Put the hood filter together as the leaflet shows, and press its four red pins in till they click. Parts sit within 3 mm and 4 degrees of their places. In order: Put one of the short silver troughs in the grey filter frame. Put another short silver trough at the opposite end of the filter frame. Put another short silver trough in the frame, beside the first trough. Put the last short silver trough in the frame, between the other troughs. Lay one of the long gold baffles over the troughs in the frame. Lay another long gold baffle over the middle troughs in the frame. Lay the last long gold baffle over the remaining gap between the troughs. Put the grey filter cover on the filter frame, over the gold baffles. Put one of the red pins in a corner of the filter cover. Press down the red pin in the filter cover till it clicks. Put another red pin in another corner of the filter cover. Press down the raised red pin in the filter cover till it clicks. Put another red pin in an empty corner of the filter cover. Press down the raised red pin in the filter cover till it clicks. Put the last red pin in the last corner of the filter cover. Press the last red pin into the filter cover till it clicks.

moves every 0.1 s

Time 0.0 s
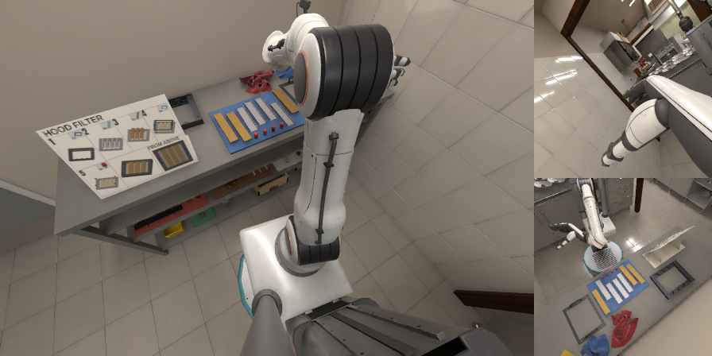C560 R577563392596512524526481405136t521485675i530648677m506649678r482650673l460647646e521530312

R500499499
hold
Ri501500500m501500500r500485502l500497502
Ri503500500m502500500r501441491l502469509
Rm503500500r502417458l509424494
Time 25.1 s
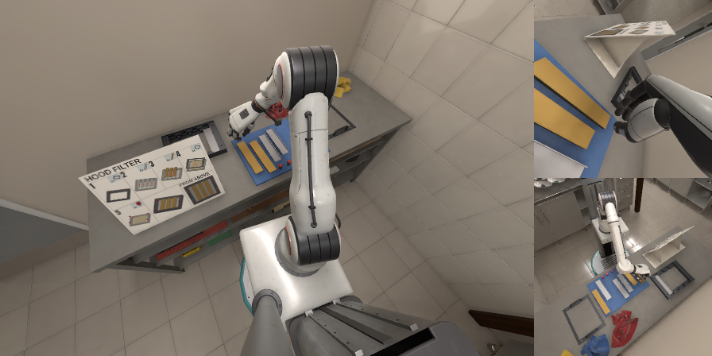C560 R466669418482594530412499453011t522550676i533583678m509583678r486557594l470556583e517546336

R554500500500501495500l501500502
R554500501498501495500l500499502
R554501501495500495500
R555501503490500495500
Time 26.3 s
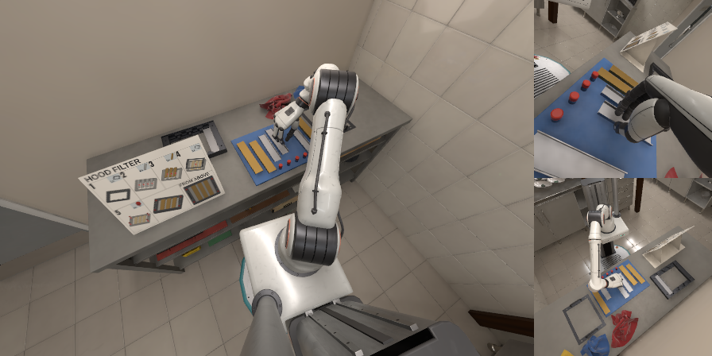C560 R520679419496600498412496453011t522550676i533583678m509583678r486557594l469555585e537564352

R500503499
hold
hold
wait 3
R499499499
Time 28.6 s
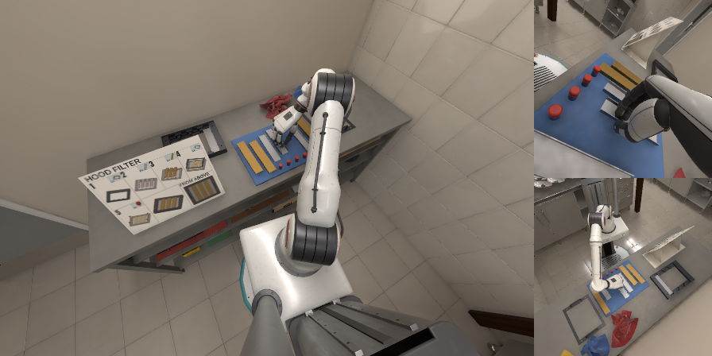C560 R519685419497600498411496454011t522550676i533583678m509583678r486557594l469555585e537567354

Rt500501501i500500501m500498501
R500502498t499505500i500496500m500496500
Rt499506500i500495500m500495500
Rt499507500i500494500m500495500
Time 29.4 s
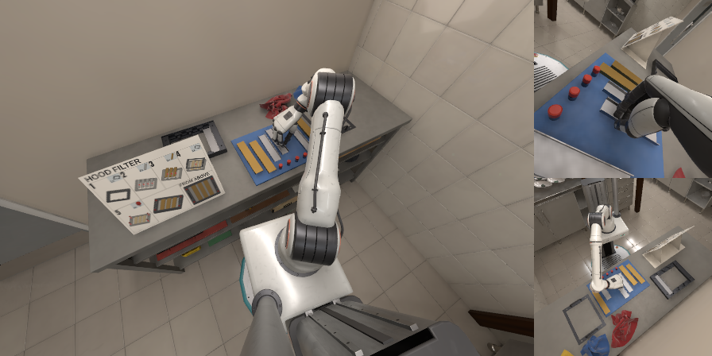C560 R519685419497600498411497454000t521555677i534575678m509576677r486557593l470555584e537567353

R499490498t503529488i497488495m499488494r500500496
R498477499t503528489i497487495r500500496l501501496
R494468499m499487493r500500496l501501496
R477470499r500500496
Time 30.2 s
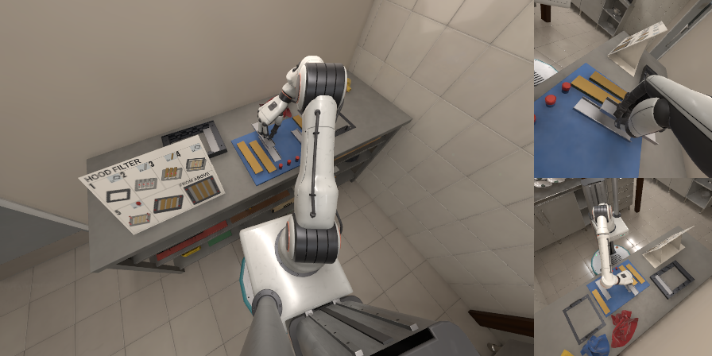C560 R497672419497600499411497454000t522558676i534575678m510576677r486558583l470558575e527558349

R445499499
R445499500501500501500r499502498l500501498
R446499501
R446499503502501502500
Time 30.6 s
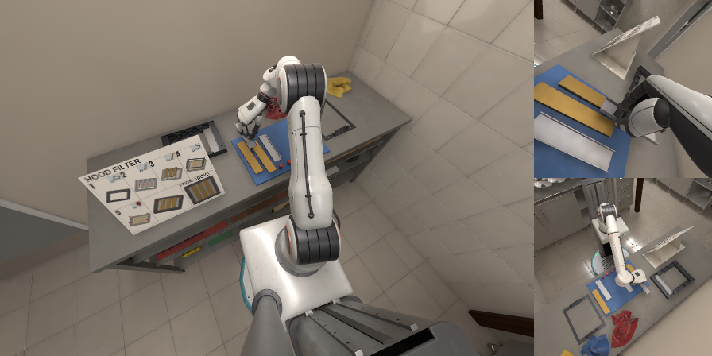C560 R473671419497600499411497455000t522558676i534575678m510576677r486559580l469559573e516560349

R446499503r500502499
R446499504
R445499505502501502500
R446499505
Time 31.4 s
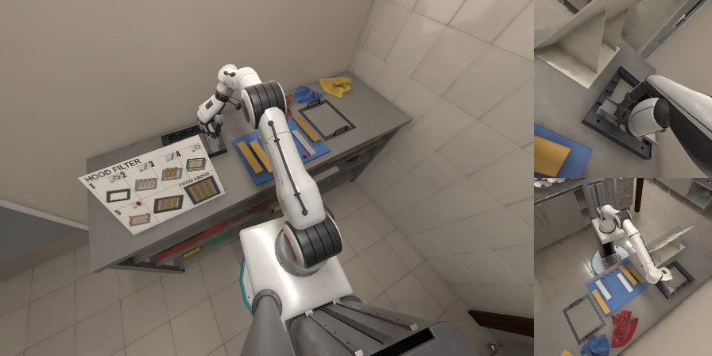C560 R425671421496600502410498456000t522558676i534575678m510576677r486561580l469559572e495572350

R448499487
R450499482502501502500
R451499477
R453498473
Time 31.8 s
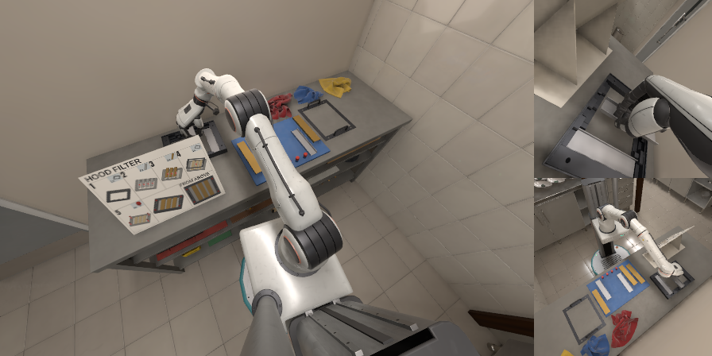C560 R402672413495600503410497457000t522558676i534575678m510576677r486561580l469559572e485575347

R455499472
R460505475
R467511480501501502500
R482512489
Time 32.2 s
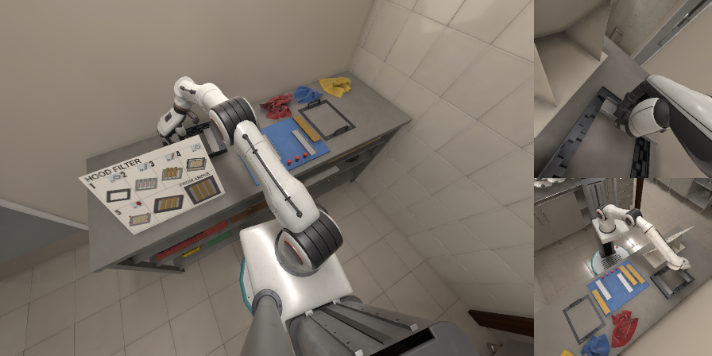C560 R384674403495600504409497458000t522558676i534575678m510576677r486561580l469559572e476577342

R495509496501500501500
R501506500
R501504499t503526490i497488495m497486493
R502501499500500501500
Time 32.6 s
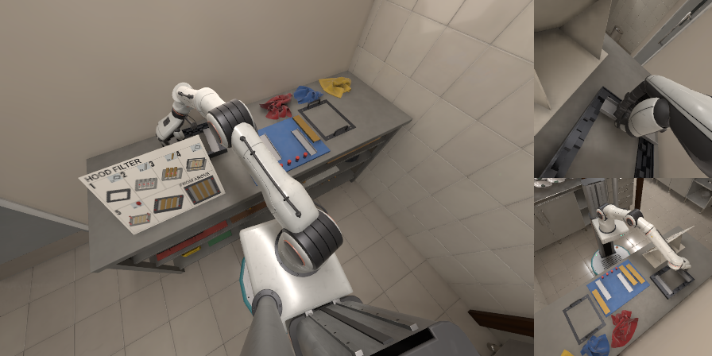C560 R382678402495600505409497458000t522558676i534575678m509575677r486561580l469559572e475579342

R502500500
hold
hold
R501498499
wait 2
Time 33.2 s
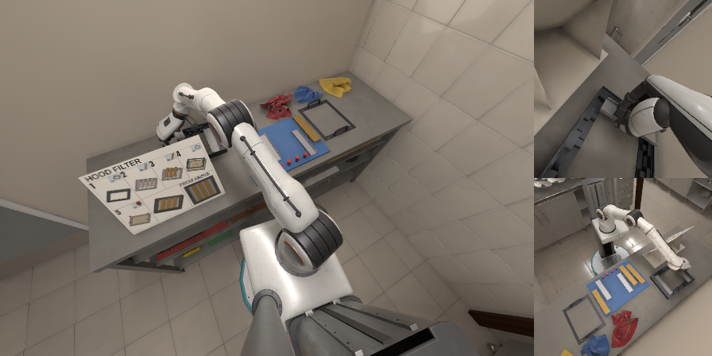C560 R382678402494600504410497458000t521558677i534575678m508575677r486561580l469559572e475579342

hold
hold
R503498500
hold
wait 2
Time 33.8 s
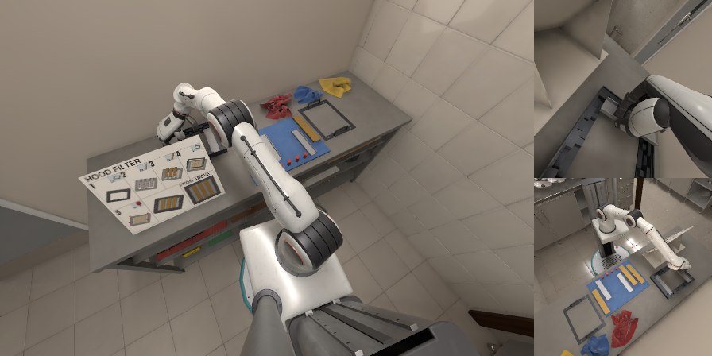C560 R382678402494600504410497458000t521558677i534575678m508575677r486561580l469559572e475579342

R503504498498499504500
R504508497496499507500
R504510498497499505500
R502507498
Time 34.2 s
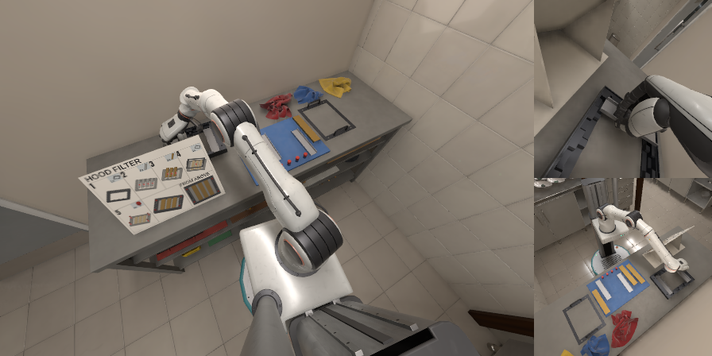C560 R383681401488599501411489457000t521558677i534575678m508575677r486561580l469559572e477581344

R502505497
R502504497499500500500
R501505498498500500500
R500507500498500499500
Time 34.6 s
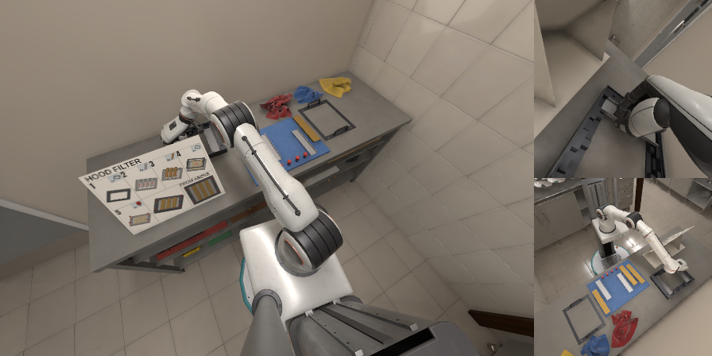C560 R383684400488599499411489457000t521558677i534575678m508575677r486561580l469559572e476583345

R500507500498500499500
R500506500498500499500
R500504500
hold
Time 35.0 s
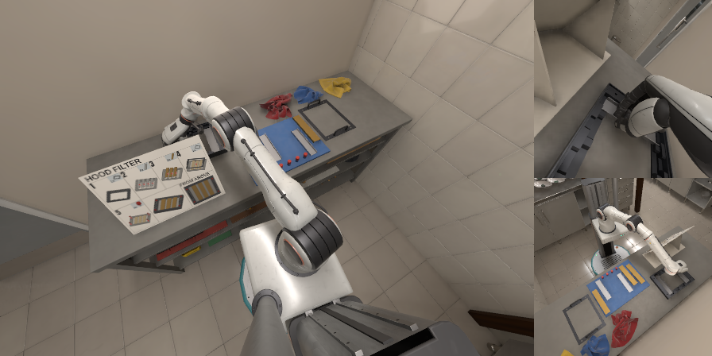C560 R383687400490599496410489457000t521557677i534575678m507575677r486561580l469559572e475588346

R501500499
hold
Rt502526490i496488495m500487493
hold
Rt502520493i498491496m500490495
Rt501507498i500497499m500497498
R501499500t500499500i501500500m499500500
Rt500499500i500501500m499501500
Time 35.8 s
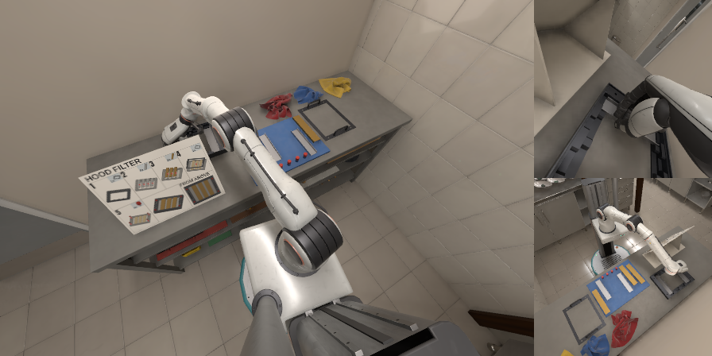C560 R382687401490599496410489457000t521556677i534576678m508576678r486561580l469559572e475588346

R502499499t500499500i500502500m499502500
R502493499t500498500i500503500m500502500
R502485499t500494500i500506500m500506500r500499502l500499502
R503472501m501505500r500498506
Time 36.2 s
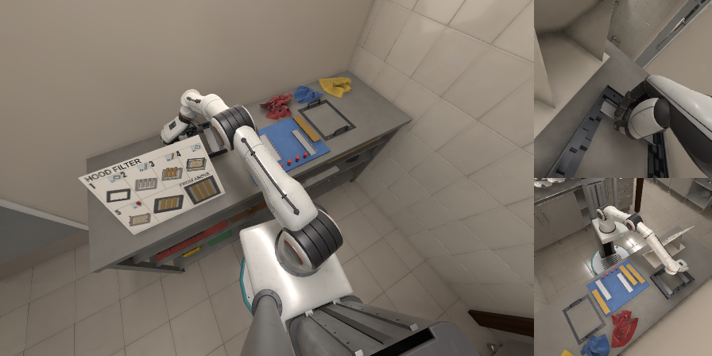C560 R383683400490599496410489457008t521551677i534581678m507581678r486560581l469559573e476586345

R508464503r500498505l501497507
R521466510504500502500r500498509l501499504
R535476517509500504500t500500499m501501500l501498507
R543486520512500505500r500499506l501499506
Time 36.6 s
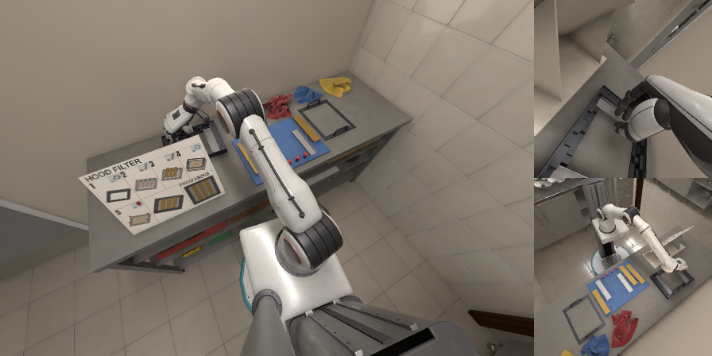C560 R393671407485599506411489456012t521549676i534583678m509583678r486557591l470556581e482572343

R546493521514500505500l501498504
R548497518514500505500r500500502l500500502
R551498515513500505500l500500501
R551498511509500502500
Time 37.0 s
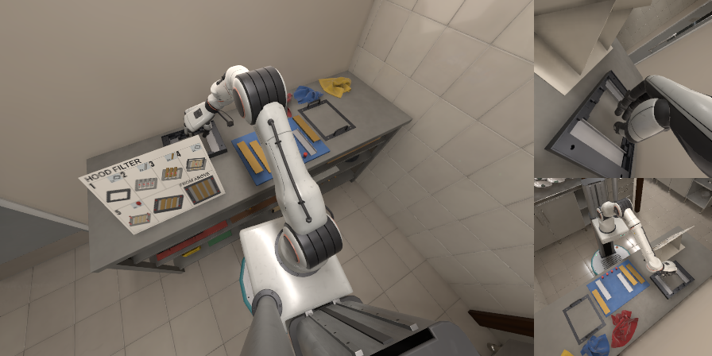C560 R414670416477594526411491455012t521549676i534583678m509583678r486557594l470555584e494558340

R552498508504500499500
R552498502502500497500
R552499497501500496500
R551499494501500496500
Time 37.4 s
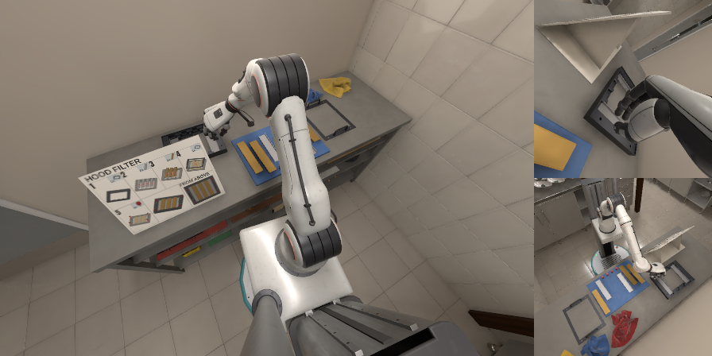C560 R437669417480594529411495455012t521549676i534583678m509583678r486557594l470555584e504550338

R552500493500501496500
R551500492499501496500
R552500492497500496500
R551501492493499495500
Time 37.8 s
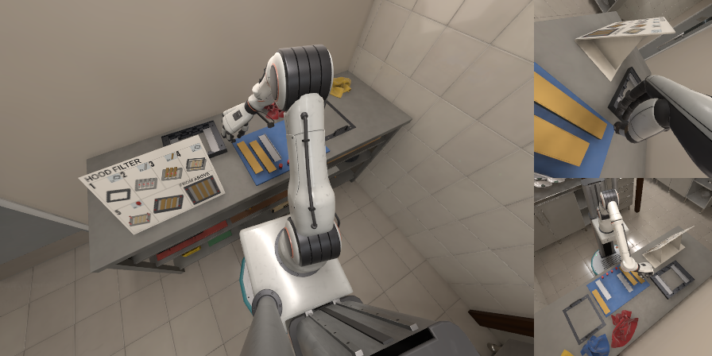C560 R460669414484595528410498455012t521549676i534583678m509583678r486557594l470555584e514545335

R551501493490500493500
R551502492488500492500
R550501492487500493500
R551502492487500493500
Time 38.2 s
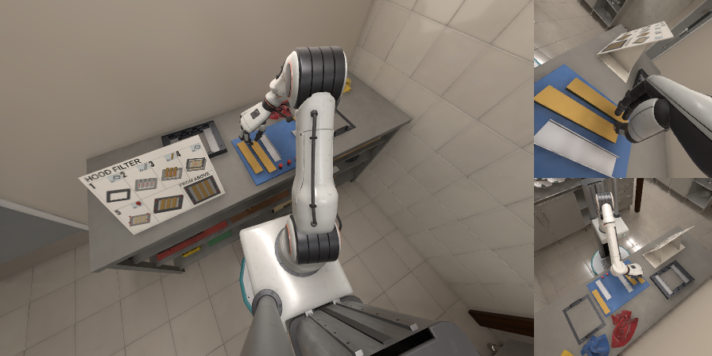C560 R479670410492599513410498455012t521549676i534583678m509583678r486557594l470555584e521546338

R549504493489500493500
R541512493492500494500
R530520495495500496500
R517520497497500497500
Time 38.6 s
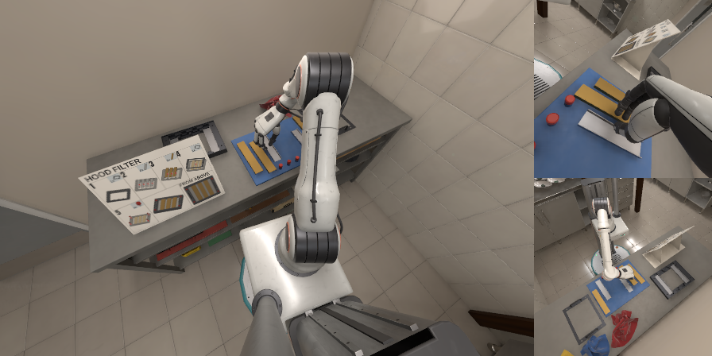C560 R498677407498600501410499456012t521549676i534583678m509583678r486557594l470555584e526551342

R506514498
R501507499
R500503499
hold
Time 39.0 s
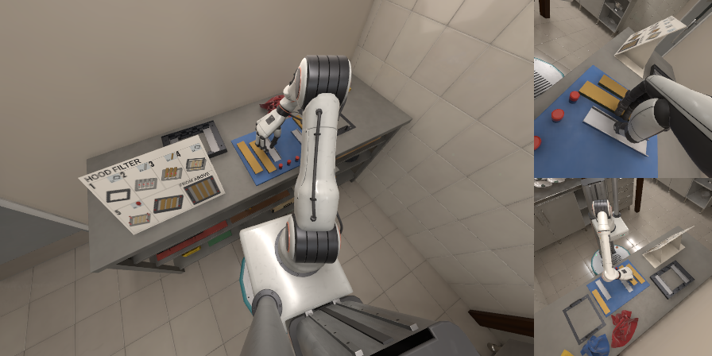C560 R499680407500600500410500456012t521549676i534583678m509583678r486557594l470555584e527553344

hold
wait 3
R499500499
hold
hold
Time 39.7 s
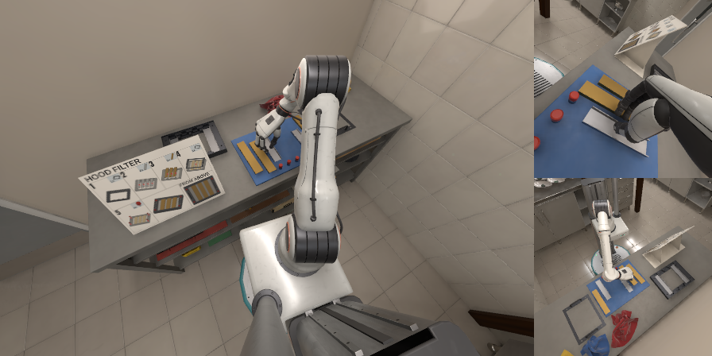C560 R499680407500600500410500456012t521549676i534583678m509583678r486557594l470555584e527553344

hold
R501505499500499500500
R501511499
R500511499500499500500
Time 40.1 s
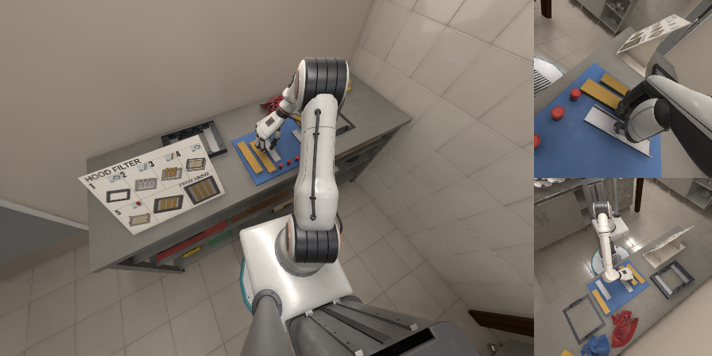C560 R499684407500600500411500455012t521549676i534583678m509583677r486557594l470555584e527554345

R500508499500499500500
R500506499m500501501
R500505499i500502501m500503502
Rm500505503
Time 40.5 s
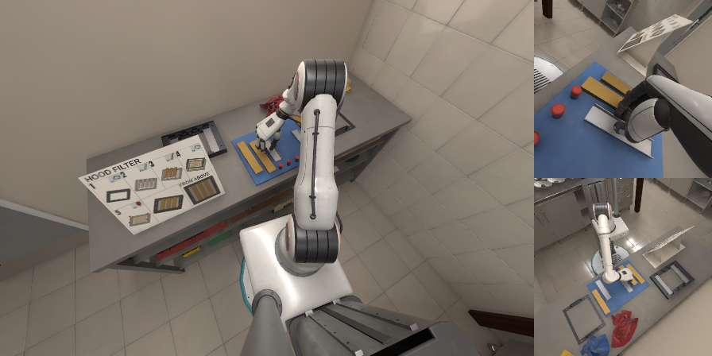C560 R499685407499600500411499454009t521549676i533581678m509579676r486557594l470555584e527556347

R500503498i500503501
Rm500507504
hold
Rt500502501i501499501m500503503
Rt500504501i500496501m500499502
Rt500505500i500495500m500498501
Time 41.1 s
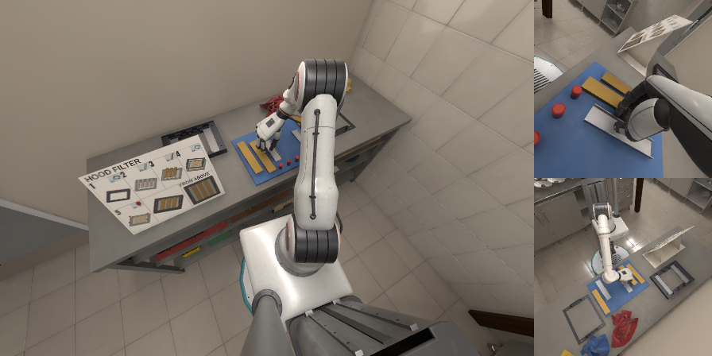C560 R499685407499600500411499454008t521550677i534581678m508579677r486557594l470555584e527556347

Rt500507500i500493500m501502501
Rt500507499i500494499
Rt500506500i500499499
Rt501509497i498493497m500497499r500500499l501500499
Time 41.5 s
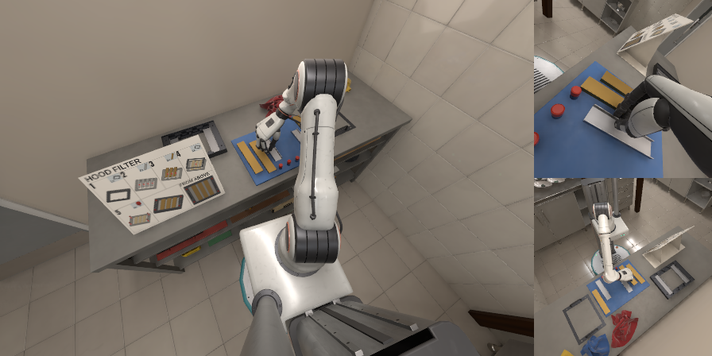C560 R499685407500600500411500454000t521556677i534577679m509577677r486557594l470555584e527556347

Rt502518493i497488496m499492497r500500496l501501496
R500502498t503526489i496483494m499488495
R500498498i496485494r500500496l501501496
R501491498i496485494r500500496l501501497
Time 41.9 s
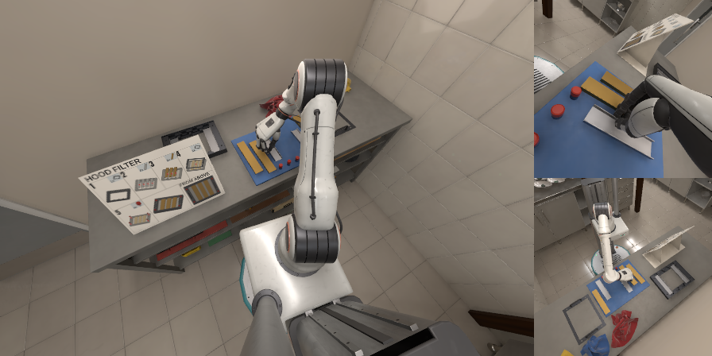C560 R499685407500600500411500454000t521558676i534575678m509575677r486557589l470556580e527555346

R500479499r500500496l501501497
R496469500t504526489r500501496l500501497
R480470501r500501496l500501497
R464478502
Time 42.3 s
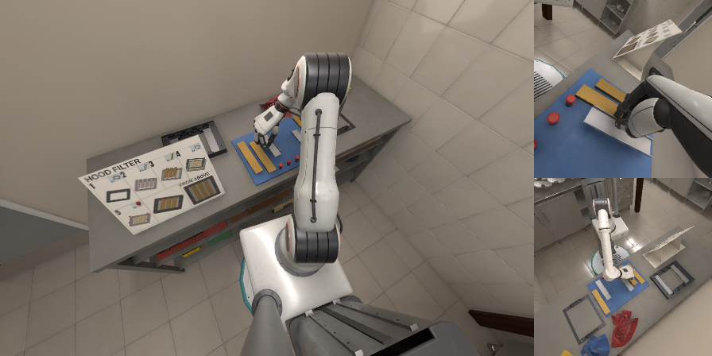C560 R495674407500600500411500454000t521558676i533574678m509576677r486558584l470558576e525551342

R453489503m499489494r499501496l500501497
R449496503501501501500
R448499503
R448499503r500502498l500501499
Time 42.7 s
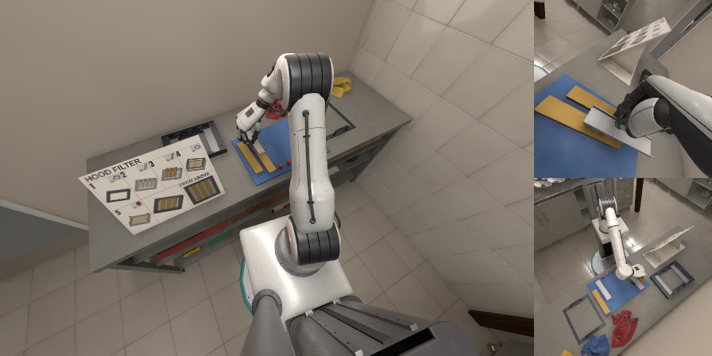C560 R474671409500600500411500455000t521558676i533574678m509575677r486558581l469559573e516551342

R447499503
R449499503502501502500
R449499504
R448499504
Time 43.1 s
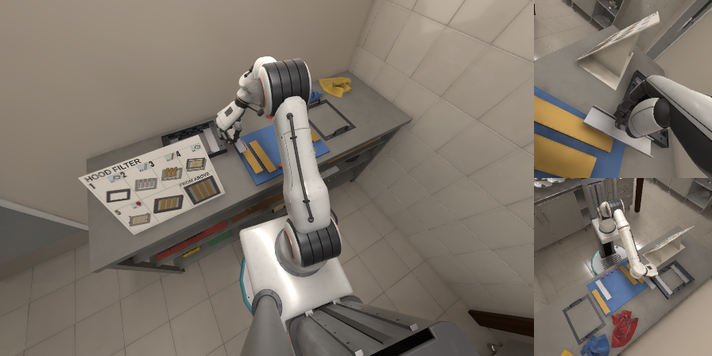C560 R450671410499600501410500455000t521558676i533574678m509575677r486560579l469560572e506556343

R448499504502501501500
R449499503502501502500
R449498503
R449499504502500502500
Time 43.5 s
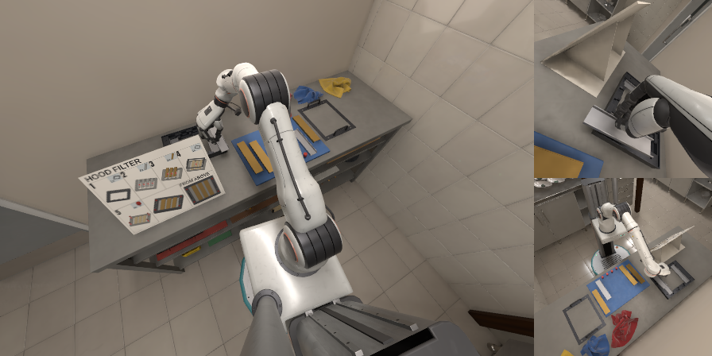C560 R427671412499600502410500456000t521558676i533574678m509575677r486560579l469560572e495563345

R448499504
R450500504502501501500i497487495r499501500
R457506504
R465512503501501502500
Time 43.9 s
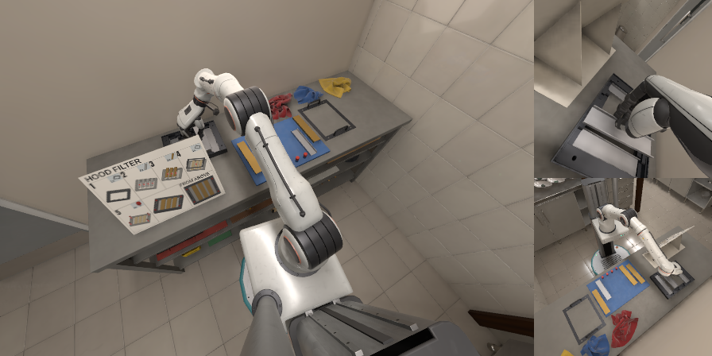C560 R405672413499600504410501456000t521558676i533575678m509575677r485561580l469560572e485575347

R481513502
R495509501
R501505500
R501503500
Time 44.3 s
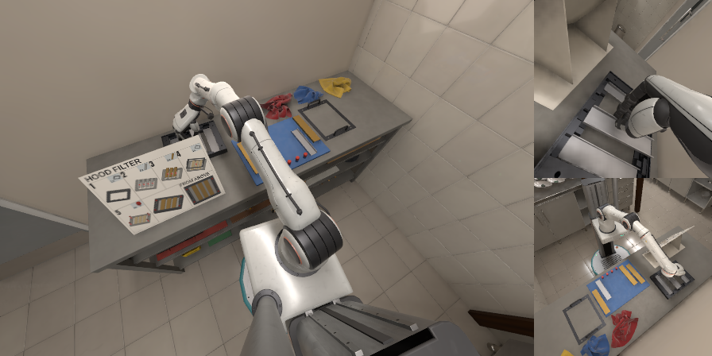C560 R399677414498600504410499457000t521558676i533575678m509575677r485561580l469560572e482580348

hold
R502500500
hold
hold
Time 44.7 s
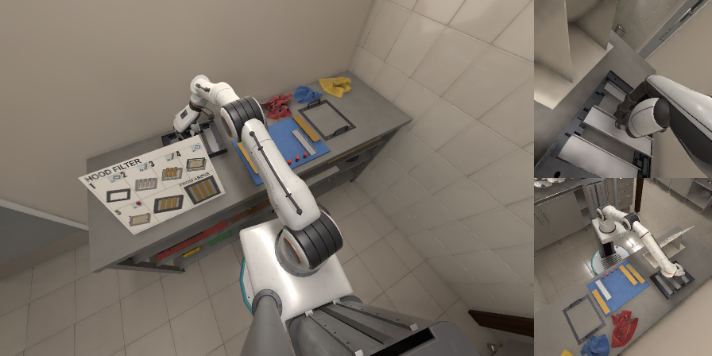C560 R399678414497600504410499457000t521558676i533575678m509575677r485561580l469560572e482581348

hold
hold
hold
R502498499
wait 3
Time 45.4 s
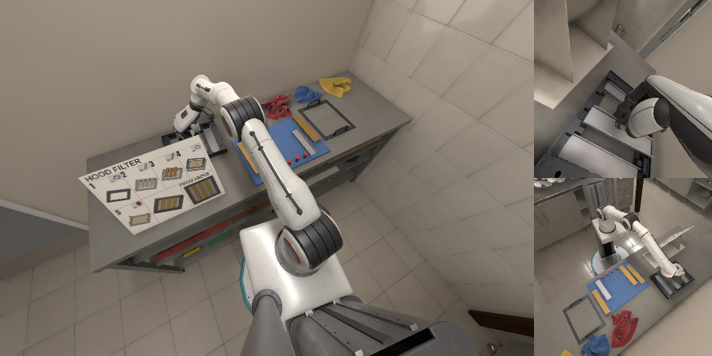C560 R399678414497600504410499457000t521558676i533575678m509575677r485561580l469560572e482580348

R501503500502502499500
R501507501503504498500
R501507500
R501506499t503525490i498487495m499488494
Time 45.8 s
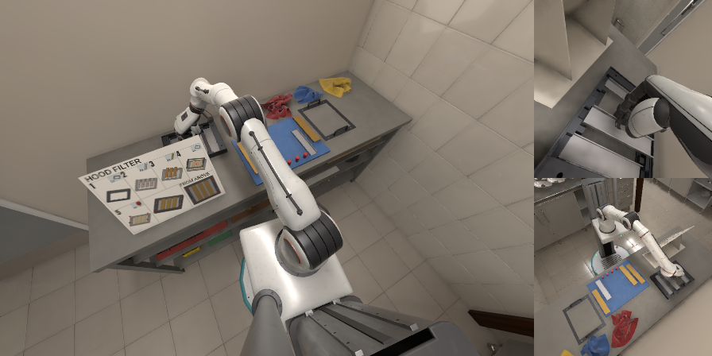C560 R399681414499600507408502460000t521558676i533575678m509575677r485561580l469560572e482579347

R501506498
R502505498500500500500
R502505499499500500500
R502506500498500499500
